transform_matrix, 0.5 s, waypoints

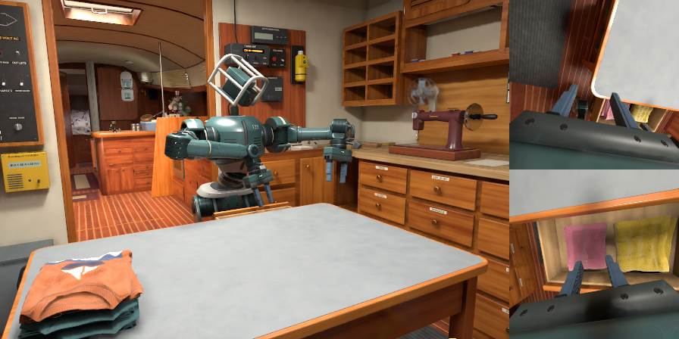R 344 -6 810, 21 21 -95, 18 -97 -17, 41. L 474 240 899, 14 -18 -97, 7 -98 19, 60. Base. Camera 1568 -624 1165, -89 42 -16, 43 90 -2
right matrix: 0.961 0.175 0.215 0.344 0.131 -0.970 0.206 -0.006 0.244 -0.170 -0.955 0.810; gripper: 0.041
left matrix: 0.988 0.071 0.139 0.474 0.096 -0.979 -0.179 0.240 0.123 0.190 -0.974 0.899; gripper: 0.060
base: 0.000 0.000 0.000

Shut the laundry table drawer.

right matrix: 0.830 0.551 0.090 0.314 0.525 -0.825 0.208 -0.013 0.189 -0.125 -0.974 0.818; gripper: 0.038
left matrix: 0.988 0.071 0.138 0.474 0.096 -0.979 -0.179 0.240 0.123 0.190 -0.974 0.899
